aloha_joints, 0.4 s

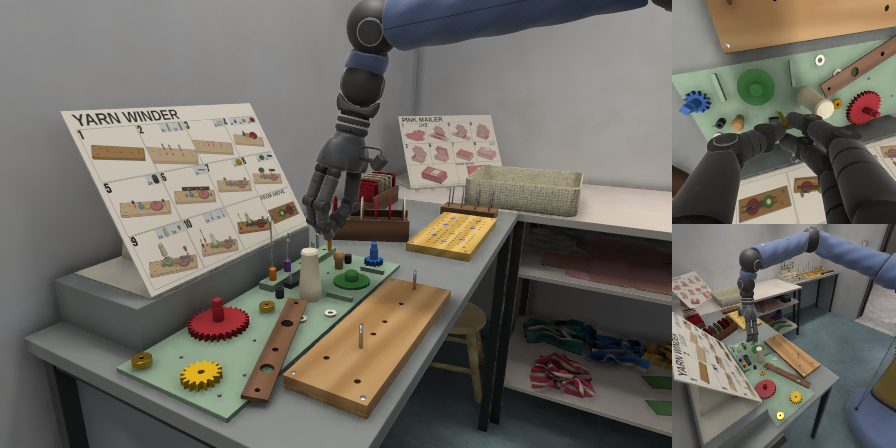R joints -14 108 6 95 -67 23 34, 648 -741 124, 19 16 -97, 31 93 21, 0, tips 0 -9 176, 15 11 178, -15 4 175. Torso joints 568. Base. Camera 320 -13 373, 38 -88 -29, -92 -39 0
[-0.243, 1.882, 0.106, 1.662, -1.163, 0.395, 0.587, 0.00, 0.000, -0.009, 0.176, 0.015, 0.011, 0.178, -0.015, 0.004, 0.175, 0.568, 0.000, 0.000, 0.000]

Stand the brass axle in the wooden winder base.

[-0.007, 1.794, -0.018, 1.799, -1.271, 0.314, 0.631, 0.00, 0.000, 0.001, 0.171, 0.015, 0.000, 0.173, -0.015, 0.002, 0.174, 0.568, 0.000, 0.000, 0.000]
